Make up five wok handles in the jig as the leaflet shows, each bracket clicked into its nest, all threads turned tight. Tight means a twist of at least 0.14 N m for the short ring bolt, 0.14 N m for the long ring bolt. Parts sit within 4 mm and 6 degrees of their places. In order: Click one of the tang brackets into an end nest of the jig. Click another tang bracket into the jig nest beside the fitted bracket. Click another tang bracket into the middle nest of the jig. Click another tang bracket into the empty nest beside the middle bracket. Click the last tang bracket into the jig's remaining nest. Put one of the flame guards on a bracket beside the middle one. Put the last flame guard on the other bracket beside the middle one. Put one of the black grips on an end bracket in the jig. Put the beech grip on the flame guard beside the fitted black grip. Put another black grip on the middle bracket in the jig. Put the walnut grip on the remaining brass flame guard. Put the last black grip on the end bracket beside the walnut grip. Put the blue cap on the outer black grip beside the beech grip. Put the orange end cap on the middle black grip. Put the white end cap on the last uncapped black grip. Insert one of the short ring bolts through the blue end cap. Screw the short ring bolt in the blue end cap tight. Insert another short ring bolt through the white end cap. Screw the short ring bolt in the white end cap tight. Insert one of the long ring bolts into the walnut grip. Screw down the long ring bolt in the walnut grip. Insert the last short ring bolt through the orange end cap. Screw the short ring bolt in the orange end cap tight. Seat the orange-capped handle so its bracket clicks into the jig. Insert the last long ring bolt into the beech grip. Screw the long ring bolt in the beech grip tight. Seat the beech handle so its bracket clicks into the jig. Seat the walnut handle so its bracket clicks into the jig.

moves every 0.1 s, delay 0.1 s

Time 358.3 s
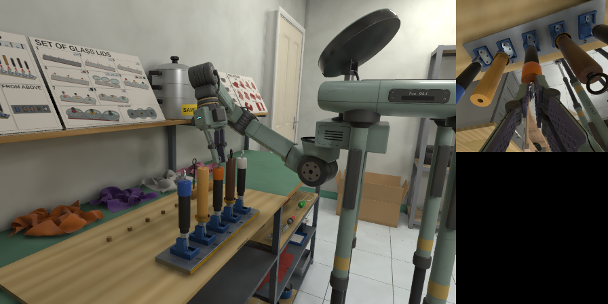C511 R493543449519597485563500578010e512523534

R501499499508468513500
R500499499506468513500
R500499499504474511500e500494494
R501499499502484508500
R501500499501508504500
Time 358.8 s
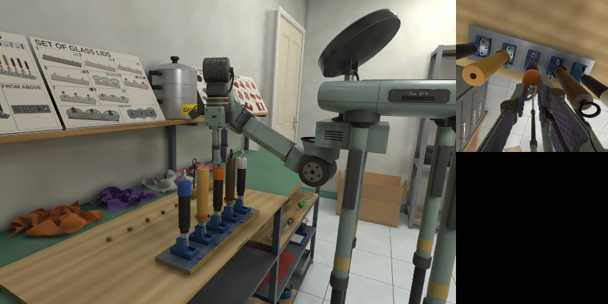C511 R493543448502600499522500598017e509521528

R501500499501530502500
R501500500501540500500
R500500500500543500500e514482504
R499500501499543500500e510489503
R499500500499542500500e503497501
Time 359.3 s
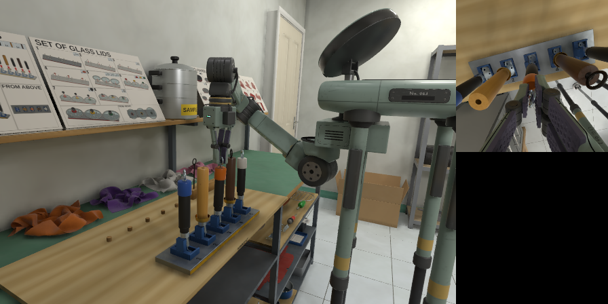C511 R493543448500600500574500567008e516512530

R500500500500543499500e505494500
R500500500500541499500
R500500500500525500500
hold
hold
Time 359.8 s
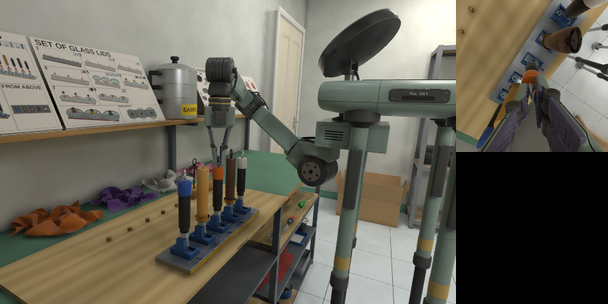C511 R493543448500600500600500510008e521507531

R500500500500492500527
R500500500500483500500e490511500
R500500500500473500500
R500500500500465500500
R500500500500456500500e481524496
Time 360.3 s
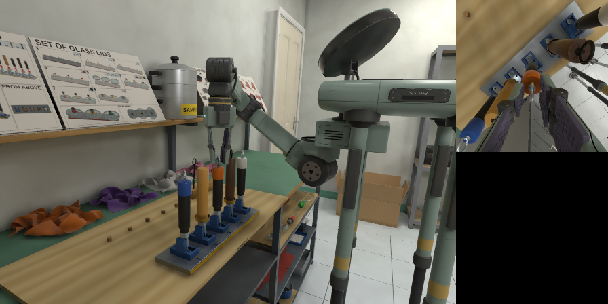C511 R493543448500600500592500539026e517510531

R500500500500449500500
R500501500500447500500e486518494
R500500500500445500500e493509497
R500500500500447500500e498503499
R500500500500447501500e501499500
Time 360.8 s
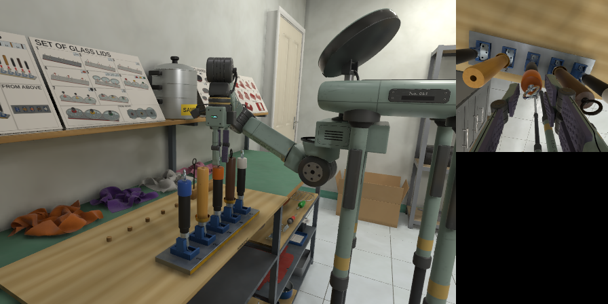C511 R493543448500600500509500600035e509521528

R500500500500446501500e502497500
R500499500500446500500e500499500
R500500500500447500500e499501499
R500501500500447500500e501499500
R500500500500446500500e501498500
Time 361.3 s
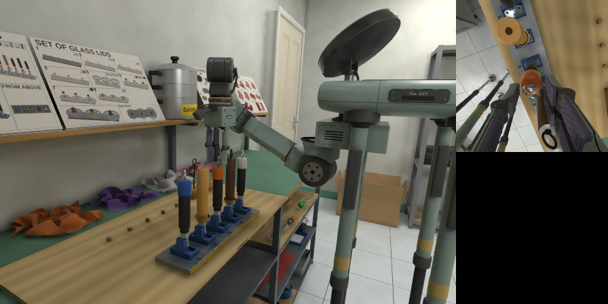C511 R493543448500600500426500567035e510520528

R500499500500447500500e499500500
R500500500500446500500e499501500
R500501500500446500500e501499500
R500500500500445500500e502498500
R500499500500447500500e500500500
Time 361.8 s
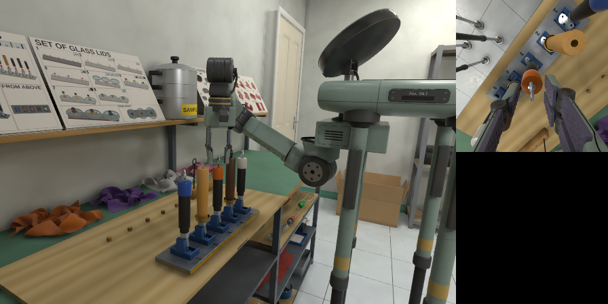C511 R493543448500600500404500472035e510520528

R500500500500447500500e498502499
R500501500500446500500e498502499
R500500500500445500500e498502499
R500499500500446500500e499502499
R500500500500446500500e501499500
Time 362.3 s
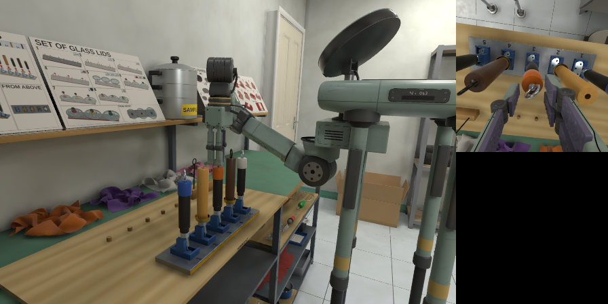C511 R493543448500600500473500404035e509521528

R500500500500446500500e502498501
R500500500500445500500e500499500
R500500500500446500500e499501499
R500500500500446500500e493509496
R500500500500451500500e491512495
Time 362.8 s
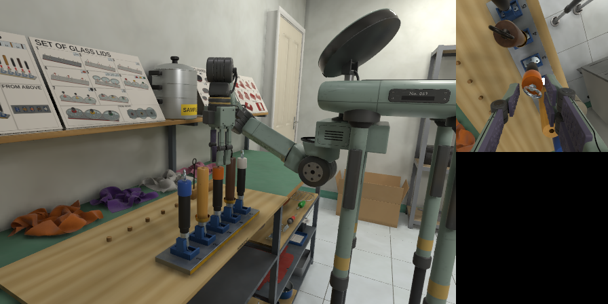C511 R493543448500600500569500427035e509521528

R500501500500470500500
hold
hold
R500500499500500500500
hold
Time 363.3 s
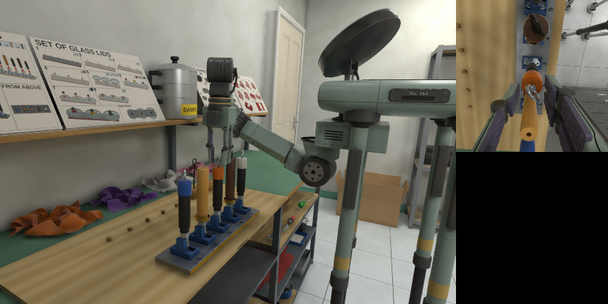C511 R493543448500600500590500457035e506525527

R500500500500500500474
hold
hold
hold
hold
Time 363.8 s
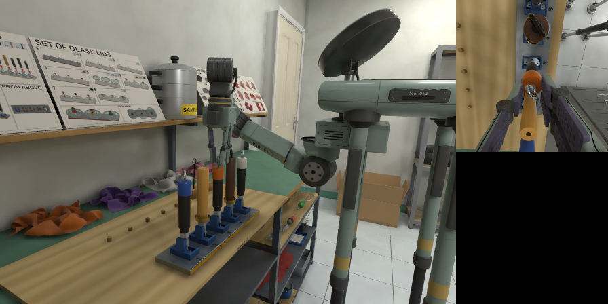C511 R493543448500600500590500457021e506525527

hold
hold
hold
R500500500500504500500
R500500500500522500500e510486505
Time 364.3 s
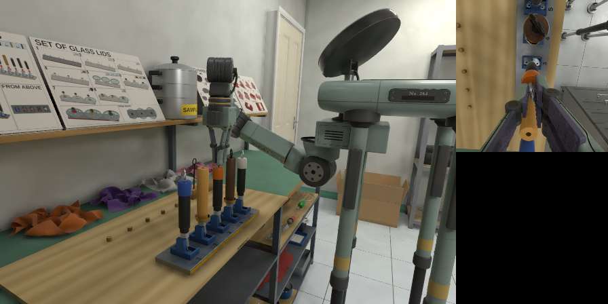C511 R493543448500600500590500457008e506525527

R500500500500541500500
R500499500500550500500
R500499500500551500500
R500500500500551500500e515482505
R500500500500551500500e508491503
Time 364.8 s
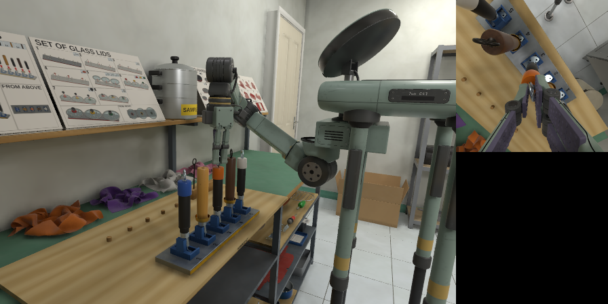C511 R493543448500600500532500405008e514514530

R500500500500552500500e503497501
R500500501500551500500e499502501
R500500501500552500500e498503501
R500500500500551500500e500500501
R500500500500551500500e501499500
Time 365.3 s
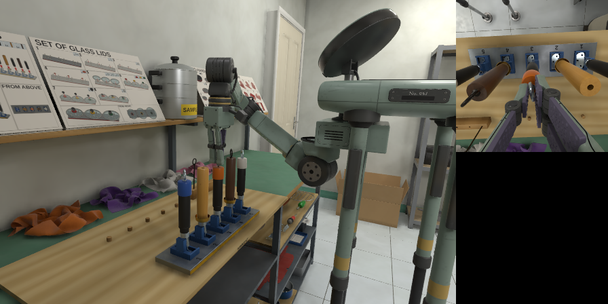C511 R493543448500600500439500421008e516512530

R500500500500551500500e500501500
R500500500500551500500e499502500
R500500500500551500500e500500500
R500500500500551500500e501499500
R500500500500551500500e499501500
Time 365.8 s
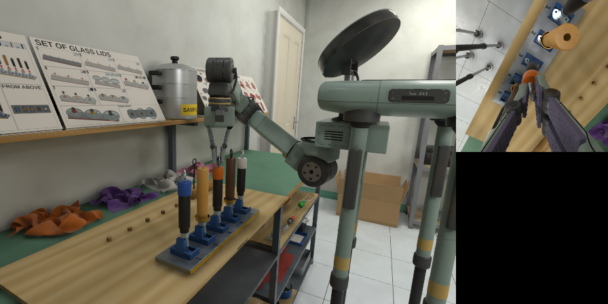C511 R493543448500600500400500506008e516512530

R500500500500551500500e498502500
R500500500500552500500e500500500
R500500500500551500500e501499500
R500500500500552500500e499501500
R500500500500551500500e498502499
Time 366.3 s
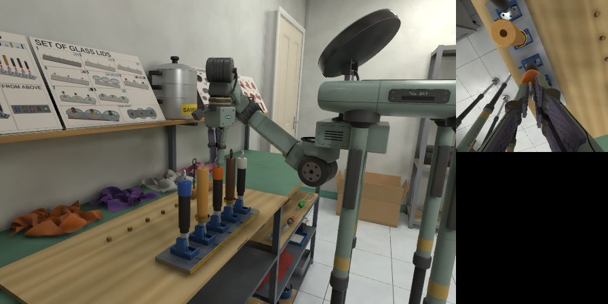C511 R493543448500600500449500586008e516512530

R500500500500551500500e500500499
R500500500500551500500e501498500
R500500500500551500500e502497500
R500500500500551500500e502497500
R500500500500551500500e502498500
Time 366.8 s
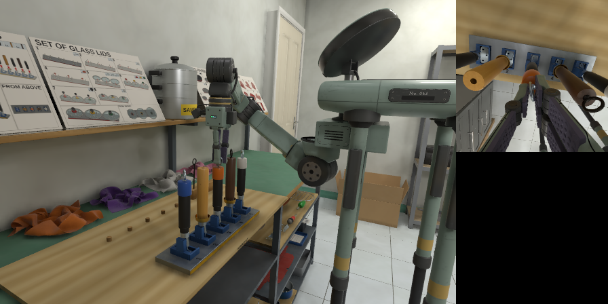C511 R493543448500600500542500591008e516512531

R500500500500552500500e499500499
R500500500500552500500e505493500
R500500500500551500500e508490500
R500500500500547500500e508491500
R500500500500530500500
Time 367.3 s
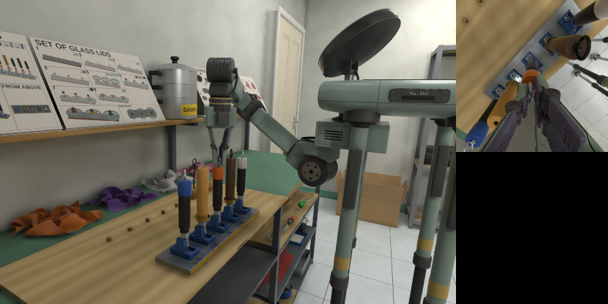C511 R493543448499600500600500508008e519508531

R500500500500510499500
hold
R500500500500500500500
hold
R500500500500498500527
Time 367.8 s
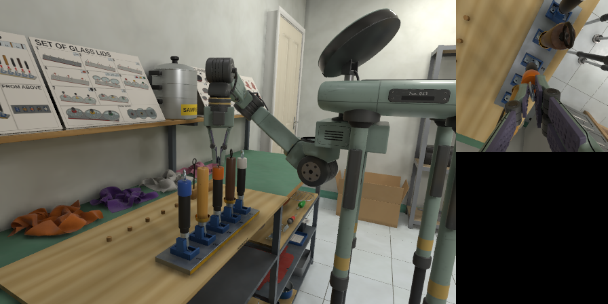C511 R493543448500600500600500499008e520507531

R500500500500492500500
R500500500500484500500
R500500500500474500500e487516499
R500500500500464500500
R500501500500455500500
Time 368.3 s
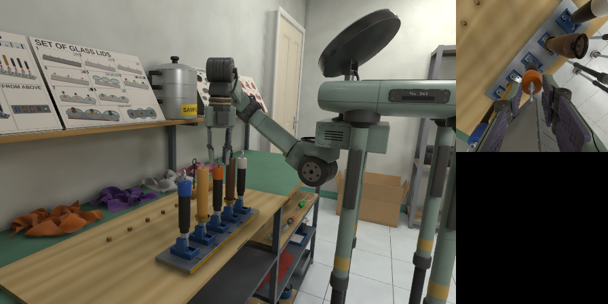C511 R493543448500600500596500529033e517511530

R500500500500449500500
R500500500500446500500e487516495
R500500499500445500500e494507498
R500501500500446500500e498502499
R500500500500444500500e499502499
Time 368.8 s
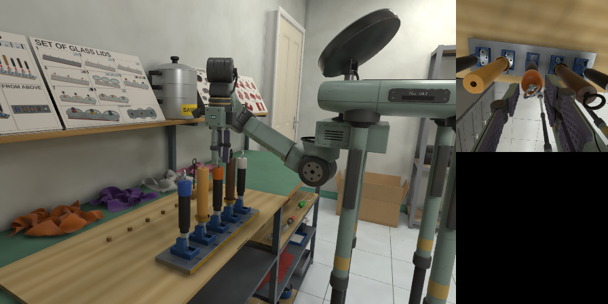C511 R493543448500600500529500596035e510520529

R500500500500445500500e501499500
R500500500500446500500e501498500
R500500500500445500500e500500500
R500500500500445500500e499502500
R500500500500444500500e500500500
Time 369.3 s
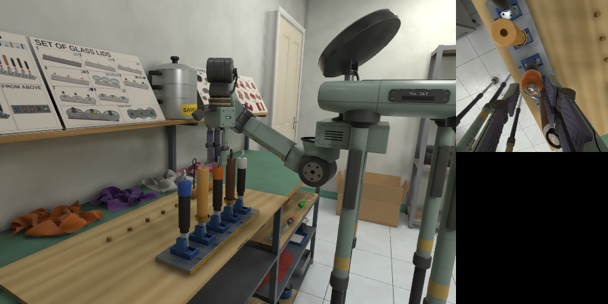C511 R493543448500600500432500573035e510520528

R500500500500445500500e501498501
R500500500500445500500e500500500
R500500500500445500500e499502500
R500500500500445500500e500500500
R500500500500446500500e501498501
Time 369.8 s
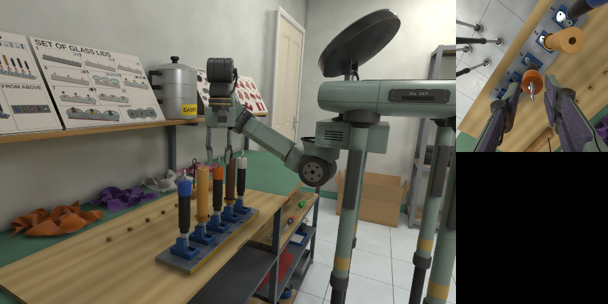C511 R493543448500600500405500468035e509521528

R500500500500444500500e500500500
R500500500500446500500e499502500
R500500500500445500500e500500500
R500500500500444500500e501498500
R500500500500444500500e500500500
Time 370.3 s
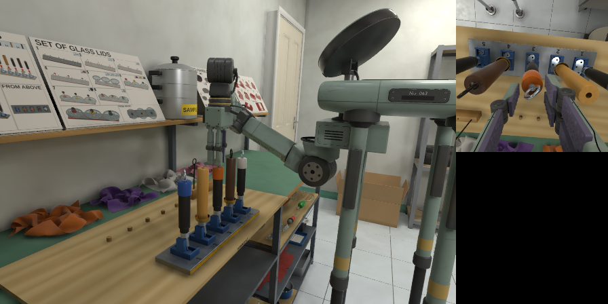C511 R493543448500600500480500402035e509521528

R500500500500445500500e499501499
R500500500500445500500e501499500
R500500500500446500500e501498500
R500499500500445500500e497504498
R500500500500448500500
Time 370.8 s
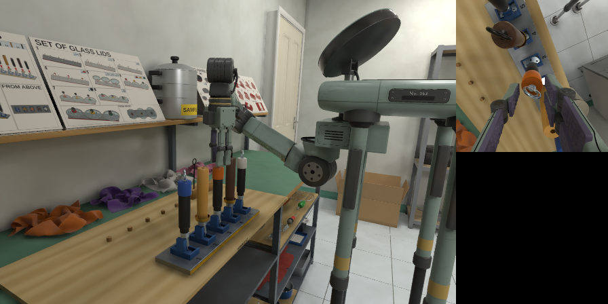C511 R493543448500600500567500426035e509521529

R500501500500468500500e492511495
R499501500500488500500
hold
hold
R500500500500500500474
hold
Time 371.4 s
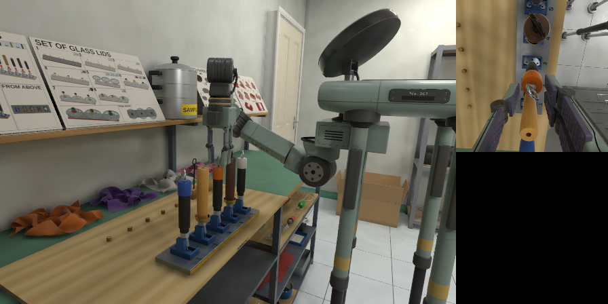C511 R493543448500600500591500457035e507524527

hold
hold
hold
hold
R500500500500500500497
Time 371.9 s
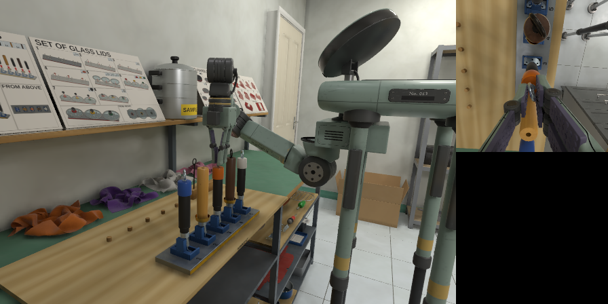C511 R493543448500600500591500458008e507525527

hold
R500500500500504500500
R500500500500522500503
R500500500500541500500
R500500500500549500500
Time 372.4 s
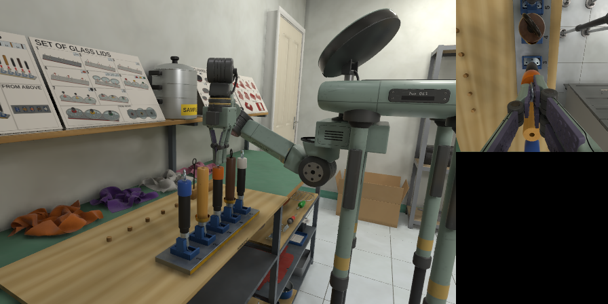C511 R493543448500600500578500438007e510520529

R500499500500551500500e521473506
R500500500500552500500e516480504
R500500500500551500500e507491502
R500500500499551500500e502498501
R500500500499551500500e499502501
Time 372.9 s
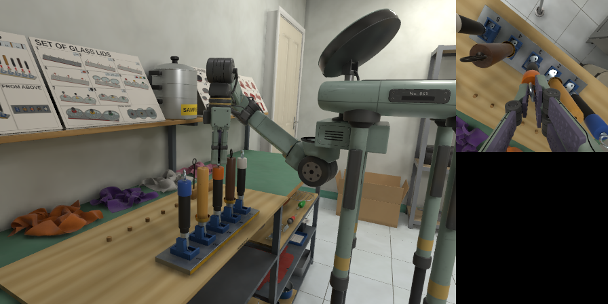C511 R493543448500600501503501400008e516512530

R500500500500551500500e498503500
R500500500500551500500e500500500
R500500500500552500500e501499500
R500500500500551500500e499501500
R500500500500552500500e498502500
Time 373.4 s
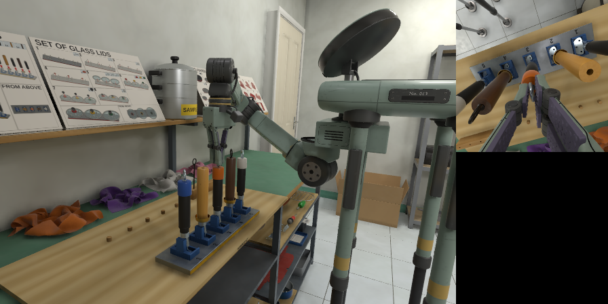C511 R493543448500600500419500441008e516512530

R500500500500551500500e500500500
R500500500500551500500e501499500
R500500500500552500500e499501500
R500500500500551500500e503497501
R500500500500552500500e504496501
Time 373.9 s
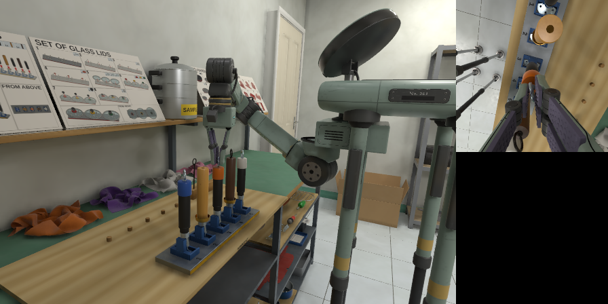C511 R493543448500600500406500534008e516513530

R500500500500552500500e501500501
R500500500500551500500e498502500
R500500500500551500500e500500500
R500500500500551500500e501499500
R500500500500551500500e499501500
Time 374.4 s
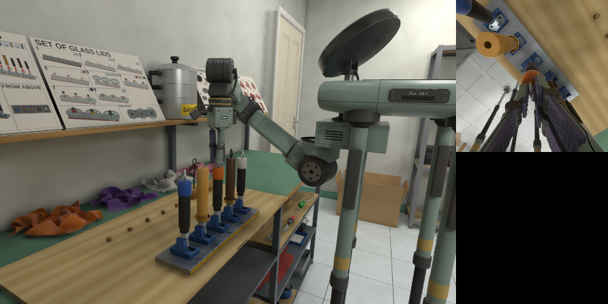C511 R493543448500600500476500597008e516512530

R500500500500552500500e499501500
R500500500500552500500e501499500
R500500500500551500500e501499500
R500500500500552500500e499501500
R500500500500550500500e505494501
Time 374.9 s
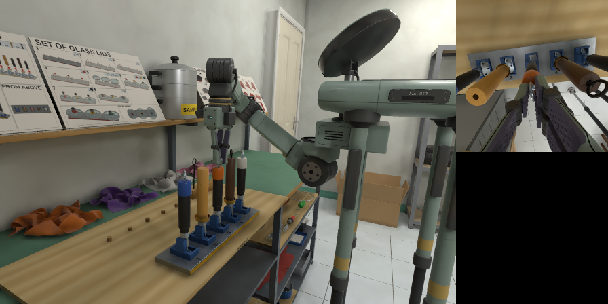C511 R493543448500600500567500574008e517512531

R500500500500551500500e508490501
R500500500500547500500e508491500
R500500500500530500500
hold
hold
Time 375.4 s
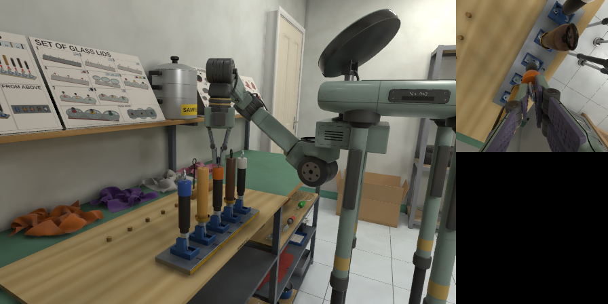C511 R493544448500600500600500500008e520508531

hold
R500500500500492500527
R500500500500483500500
R500500500500473500500e486516499
R500500500500465500500
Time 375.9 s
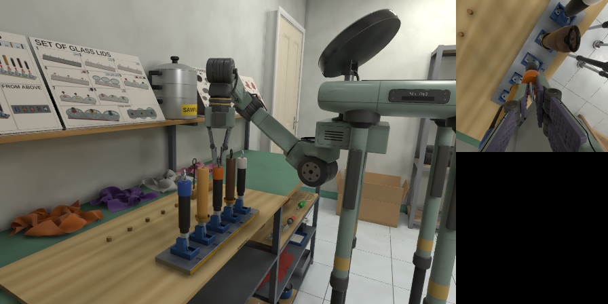C511 R493543448500600500599500516017e517511531

R500501500500455500500
R500500500500448500500e479527493
R500500500500446500500e486517494
R499501500501446500500e497504498
R500500500501445500500e499501499
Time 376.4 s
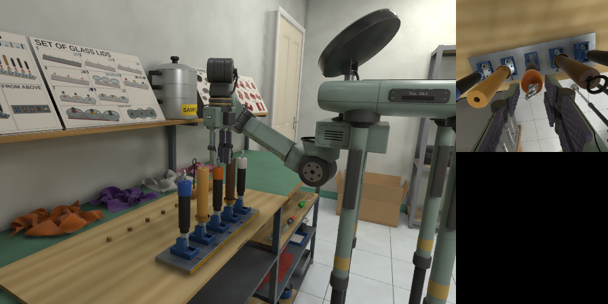C511 R493544448500600499557500582035e510521529

R501499499500445500500e499501499
R500500499500445500500e501499501
R500500500500446500500e502498501
R500500500500446500500e500500500
R500500500500445500500e499502500
